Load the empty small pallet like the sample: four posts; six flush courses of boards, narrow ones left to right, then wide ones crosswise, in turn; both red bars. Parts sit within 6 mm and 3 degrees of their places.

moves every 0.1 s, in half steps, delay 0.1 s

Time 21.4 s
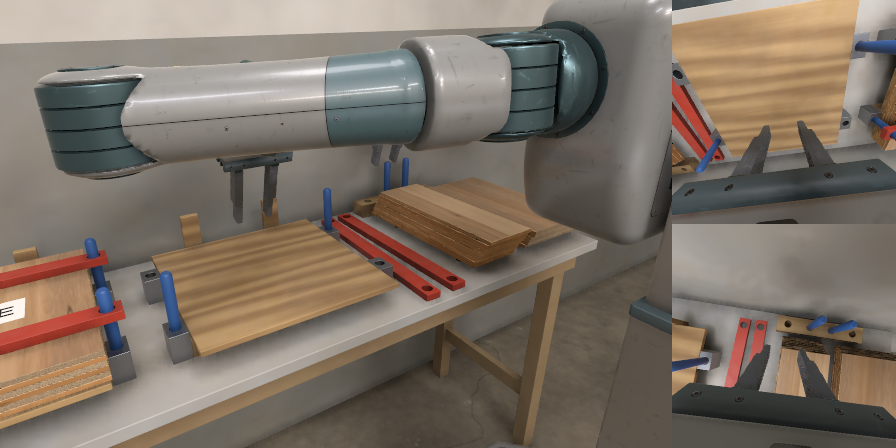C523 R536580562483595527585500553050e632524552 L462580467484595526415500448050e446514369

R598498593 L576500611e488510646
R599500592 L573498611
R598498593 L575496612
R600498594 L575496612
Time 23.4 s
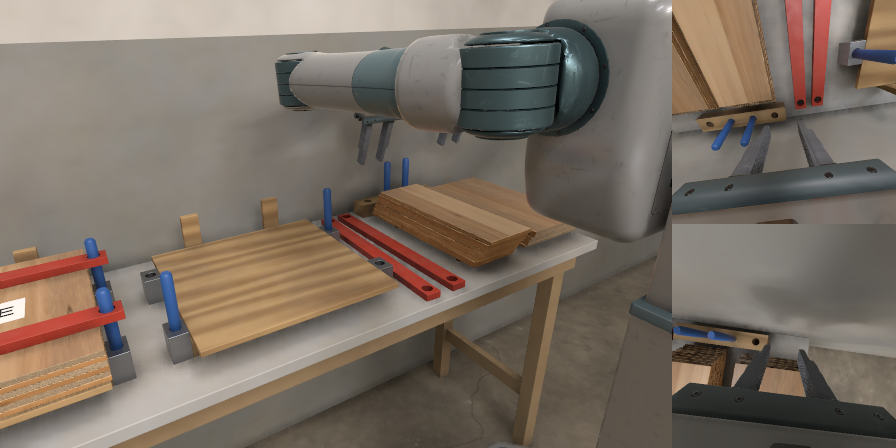C523 R587580612483595527585500552050e674522553 L526580566484595526415500448050e493516476

L563496601
L556496587
L543496565
L527498541
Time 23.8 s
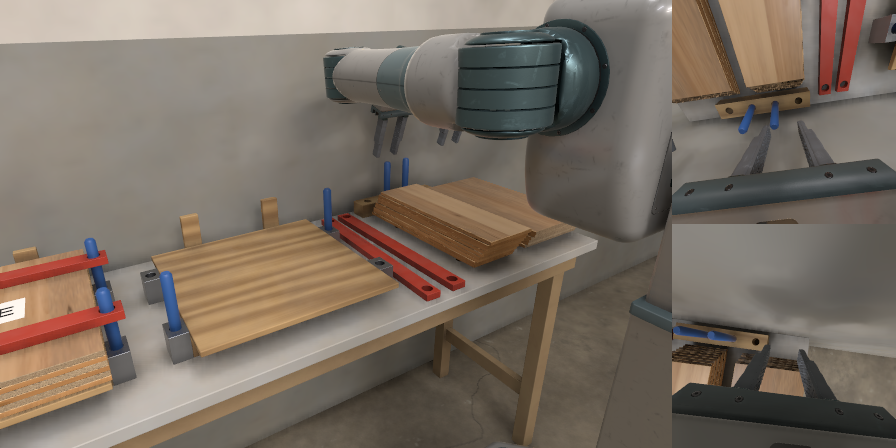C523 R587580612483595527585500552050e674522553 L537580583484595526415500448050e514515487

L511498521
hold
hold
hold
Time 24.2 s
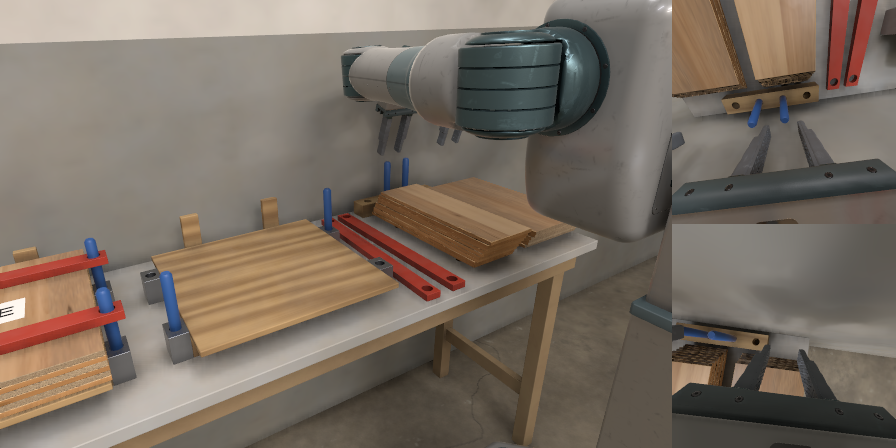C523 R587580611483595527585500552050e673522553 L538580586484595526415500448050e518515488

hold
hold
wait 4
R498498496 L497496493
R496498495
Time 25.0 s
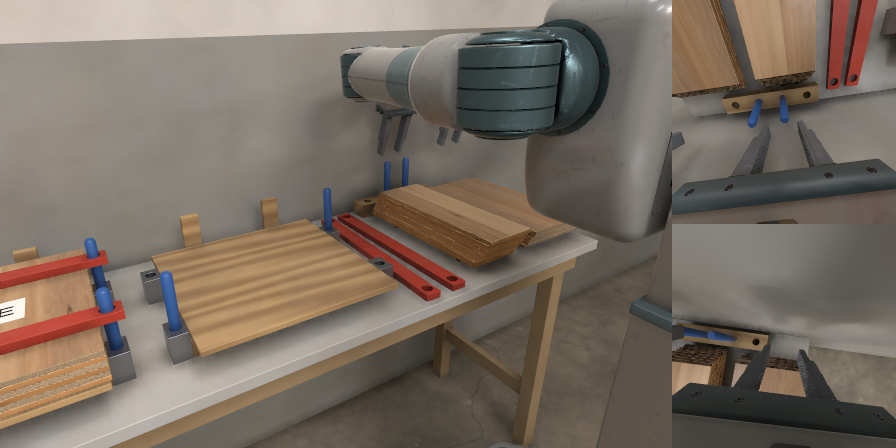C523 R587580612483595527585500552050e673522553 L538580586484595527415500448050e517515488

hold
L499498495
hold
hold
L499500497
